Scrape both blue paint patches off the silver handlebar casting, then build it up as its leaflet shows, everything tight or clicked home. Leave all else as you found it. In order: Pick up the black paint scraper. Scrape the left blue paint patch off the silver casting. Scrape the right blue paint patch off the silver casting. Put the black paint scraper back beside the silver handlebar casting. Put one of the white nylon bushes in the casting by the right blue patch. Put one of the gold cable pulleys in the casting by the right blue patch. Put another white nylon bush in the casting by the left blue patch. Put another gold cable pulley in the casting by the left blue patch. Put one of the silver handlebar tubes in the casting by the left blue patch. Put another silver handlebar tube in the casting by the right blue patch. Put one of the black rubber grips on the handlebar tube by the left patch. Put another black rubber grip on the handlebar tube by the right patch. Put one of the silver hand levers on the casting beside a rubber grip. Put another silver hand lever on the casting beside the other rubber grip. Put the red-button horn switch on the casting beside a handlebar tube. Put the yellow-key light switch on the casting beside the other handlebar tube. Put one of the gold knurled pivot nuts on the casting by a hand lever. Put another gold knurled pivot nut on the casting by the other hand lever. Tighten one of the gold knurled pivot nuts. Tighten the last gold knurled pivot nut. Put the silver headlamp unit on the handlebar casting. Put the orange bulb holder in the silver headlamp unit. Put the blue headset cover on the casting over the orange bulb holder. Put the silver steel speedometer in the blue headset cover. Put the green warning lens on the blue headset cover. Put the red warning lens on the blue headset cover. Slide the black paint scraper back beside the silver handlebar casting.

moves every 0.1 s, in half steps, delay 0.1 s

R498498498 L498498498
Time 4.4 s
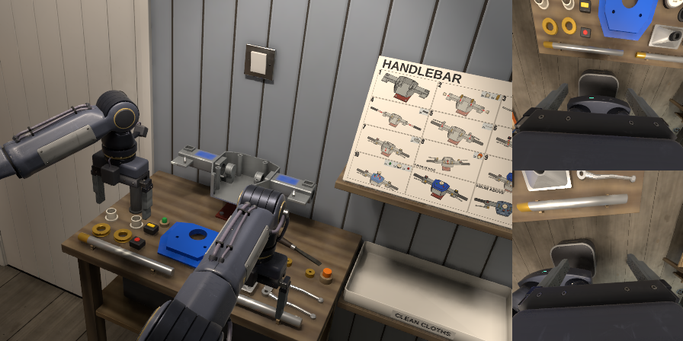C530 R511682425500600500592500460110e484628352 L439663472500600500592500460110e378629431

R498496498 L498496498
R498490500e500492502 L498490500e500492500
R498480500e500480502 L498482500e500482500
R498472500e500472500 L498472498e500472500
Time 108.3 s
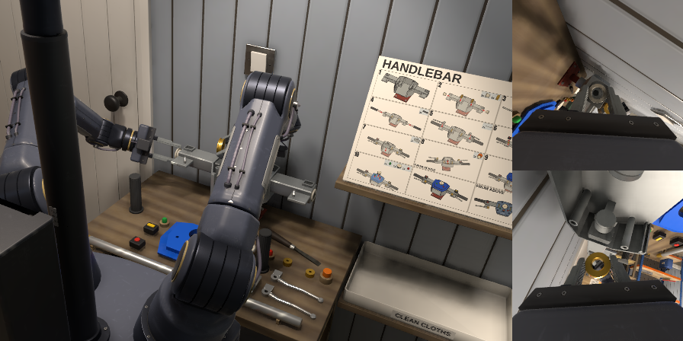C530 R490664555435564541475533409047e511589463 L457682573597525503521413545035e383613517

R510526501477520505500
hold
R502500496
R500498496500502500500
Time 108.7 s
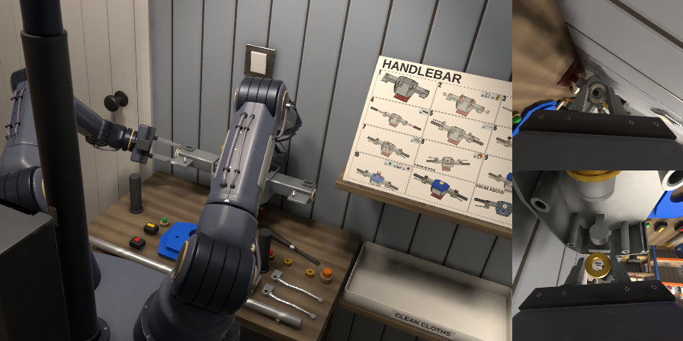C530 R493669556438569538460514410047e509592466 L457682573597525503521413545035e383613517

hold
hold
L509500495
L513500492500498500510
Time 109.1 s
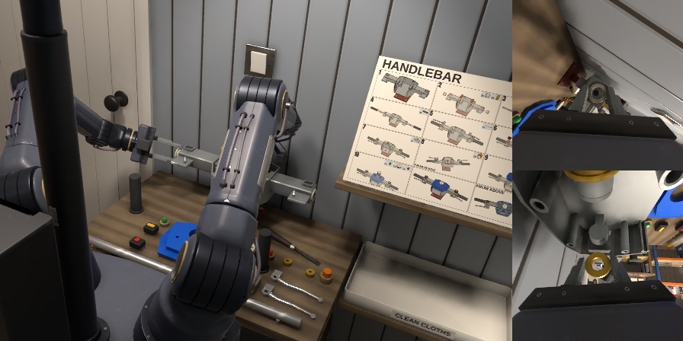C530 R492669556439569538459514410047e509592466 L457682573597525503521413545035e383613517

L513500494500498502507
hold
hold
L500496498
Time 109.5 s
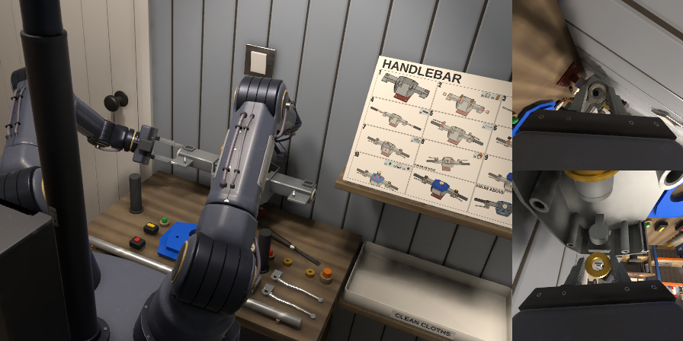C530 R492669556439569538459514410047e509592466 L459682572597525503521414546042e383612517

L490496501
L481496506
L485498504
hold
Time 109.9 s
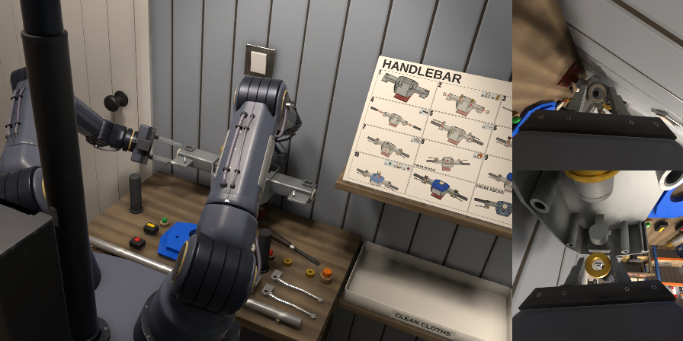C530 R492669556439569538459514410047e509592466 L457682573597526504521413546042e382613517

hold
L500498498500500500478
hold
hold
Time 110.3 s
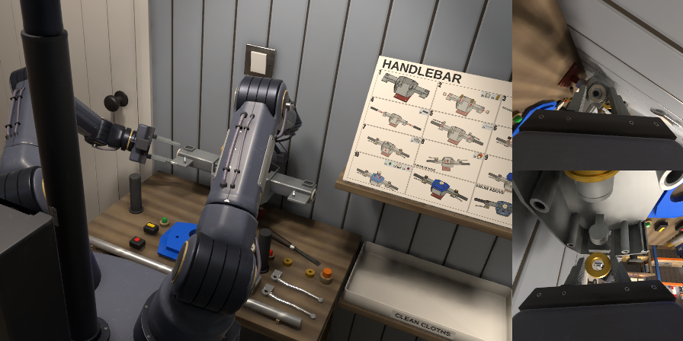C530 R492669556439569538459514410047e509592466 L456682574597525504521414546033e382613517

hold
hold
hold
L504498497
R502504498 L513498492
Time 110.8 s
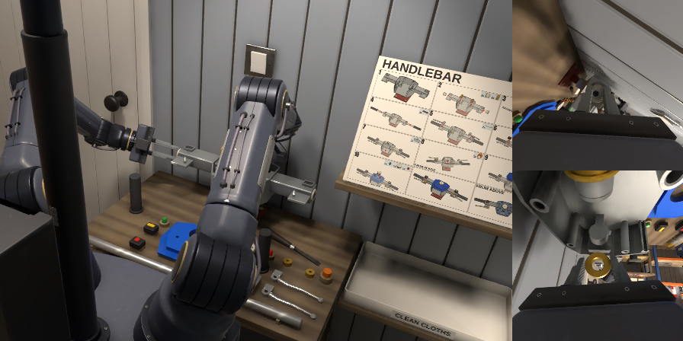C530 R492669556439569538459514410047e509592466 L456682574597525504521414546020e382613517

R504510499 L522498489
R504514499 L517496490
R502512496
R500506496
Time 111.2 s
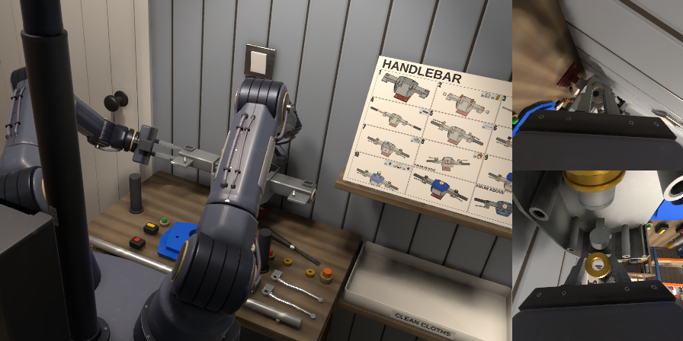C530 R493672556439569538459514410047e510593467 L459682573597526504521414546020e383612516

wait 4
R502498496
hold
R502498496
hold
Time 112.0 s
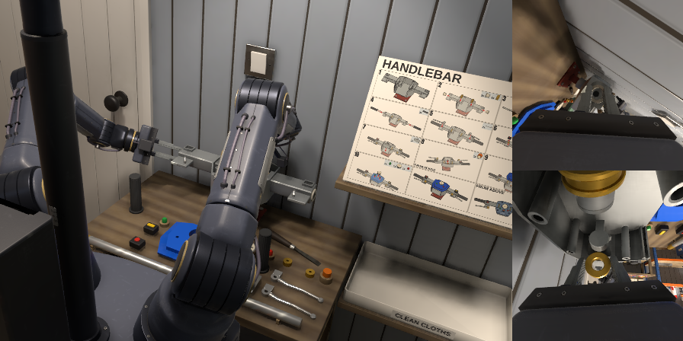C530 R493672556439569538459514410047e510593467 L459682573597526504521414546020e383612516

hold
R502516496 L486496498506510503500
R502536496e498524516 L468496498513520508500
R502544496 L462494479520532515500
R502540496 L470490452524542519520
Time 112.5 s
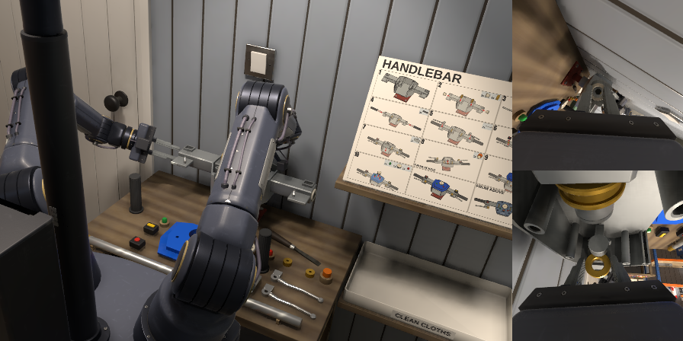C530 R493676556438569539459514410047e510595468 L456681573596528498526412540020e383612517

R502528496 L477484425528550522500
R502516496 L479486405529556526500
L482492397529558526500
L488500398529558526500
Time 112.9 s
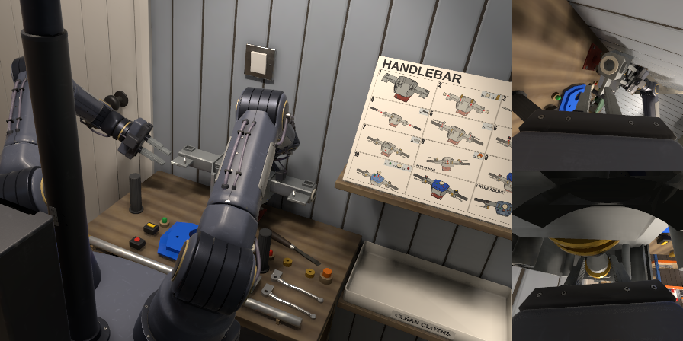C530 R493682556439569538459514410047e510599470 L450679558585546473550414508031e386603514

L494506399527558525500
L498508401527558525500
L499512407527558524500
L499516411527558524500
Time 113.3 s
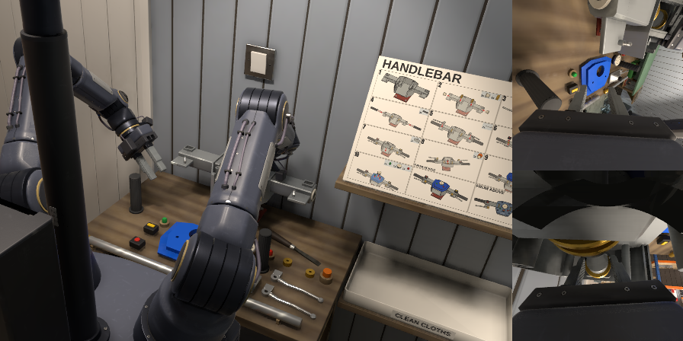C530 R493682556439569538459514410047e510599470 L448681534553570453559429461040e394587505

L501518413527558525500
L500518415527558524500
L500518419528558522500
L500520421530558522500
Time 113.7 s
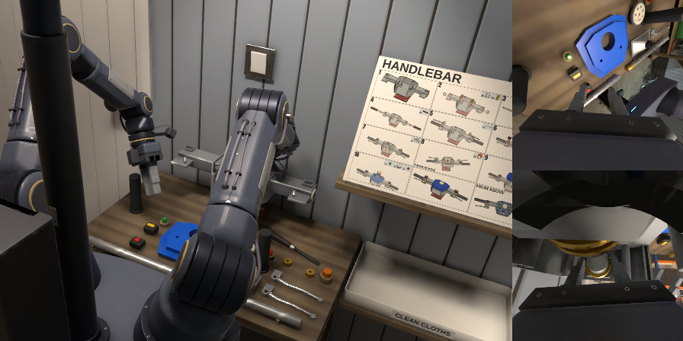C530 R493682556438569538459514410047e510599470 L447685518523585452547448429040e402580500

L500520419530558520500
L500522419528558518500
L502528422530558516500
L505532426531558514500
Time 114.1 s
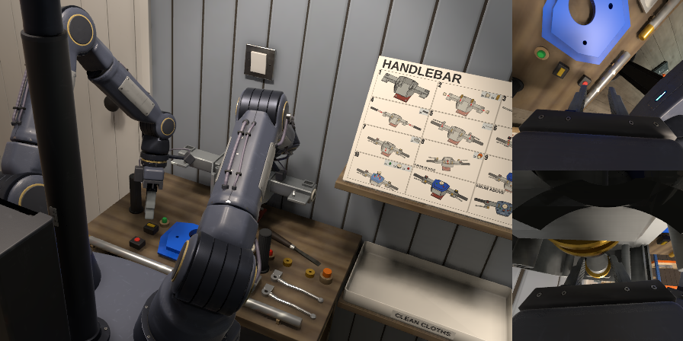C530 R493682556439569538459514410047e510599470 L447691498488596473510474404040e416571488

L508534436529556510500e585488446
L508538449527554507500
L506544466524548505500
L504544484516536502500
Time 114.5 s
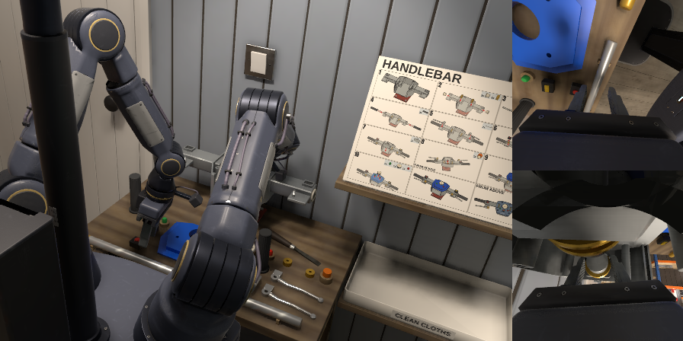C530 R493682556438569538459514410047e510599470 L449699486476597503470495405040e436571476

L501528494508518501500
hold
hold
L500498500500500500500
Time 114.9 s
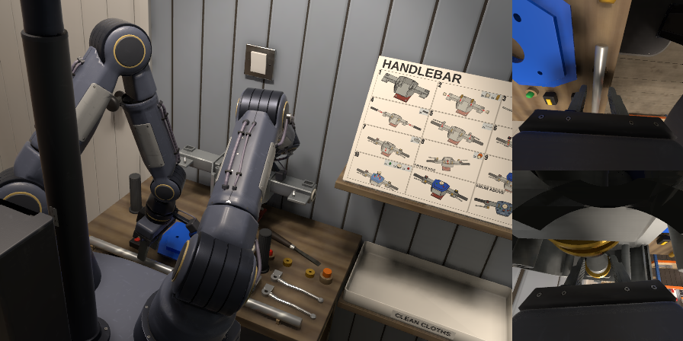C530 R493682556438569538459514410047e510599470 L449704485476596511458500409040e442572473

L500502498
L498516498
L498532498
L498540498
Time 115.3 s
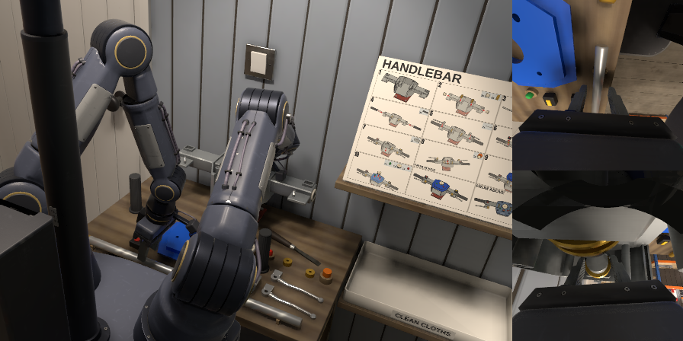C530 R493682556439569538459514410047e510599470 L449706485476596511458500409040e443573473

L498540498
L498526500
R502502496500500500510 L498512498500500500460
R502502496500500500507
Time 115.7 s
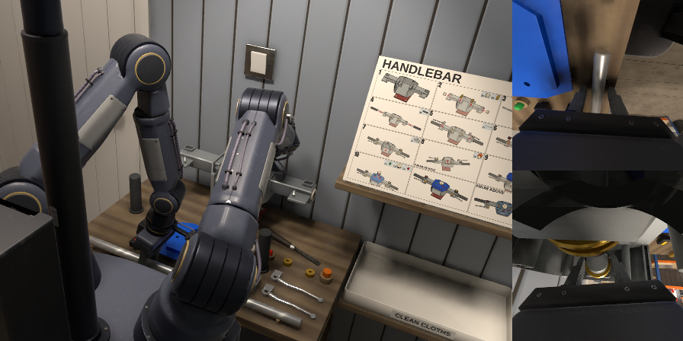C530 R493682556438569538459514410047e510599470 L449714485476596511458500409040e451580474

L500500498
hold
hold
hold
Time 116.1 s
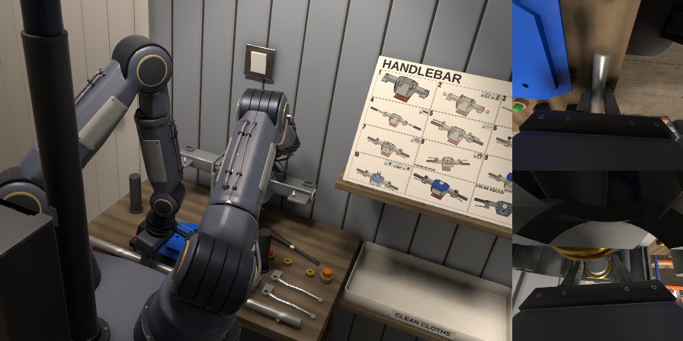C530 R494683555438569538459513410054e510599470 L449714485476596510458499409021e451580474

R496492498 L500494498
R498470498 L500474498
R498446498 L498452500502498500500
R501440492 L496438500502488498500
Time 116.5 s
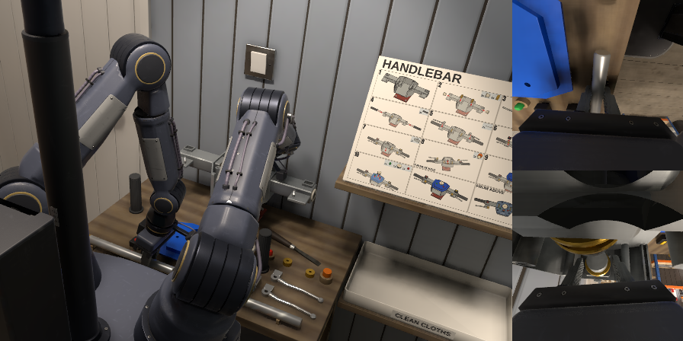C530 R494679556438569538459513410054e510596468 L449711485476597510459500409021e446576474

R504450484500500498500 L492434503501476494500
R510460467498502498500 L484428514499458490500
R515472447496502498486 L473426527500442486500
R522482422496500498500 L463426542498434482500
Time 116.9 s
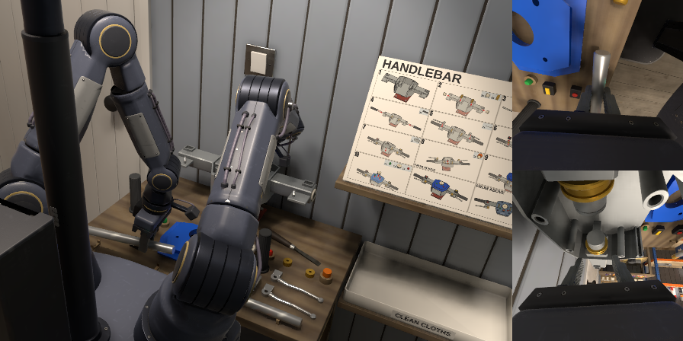C530 R495669550440570538458513410054e510586462 L446696487480598505483502402021e425565474

R526492404495500495500e506448452 L459434551496438481500
R529500397491500495500 L458438559493440479500
R529506393491498495500 L458442565493438475500
R530514391489498493500 L461450570491440473500
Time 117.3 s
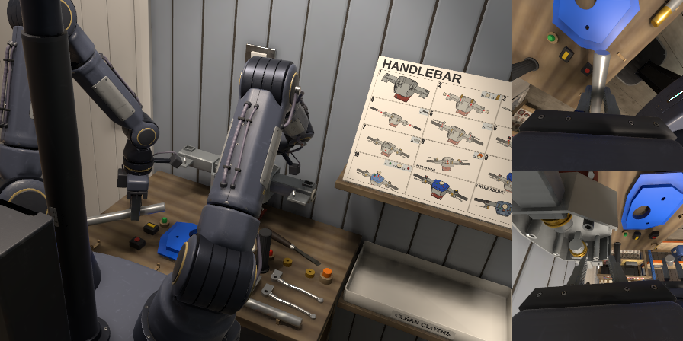C530 R501668530442574535458510410040e512575450 L438681500497600495531496405021e399560472

R527518393487498492500 L465456570490442471500
R527524393487498492500 L467462575490442469500
R527530393487498490500 L468468577490444467500
R529534395487496488500 L472474579488444466500
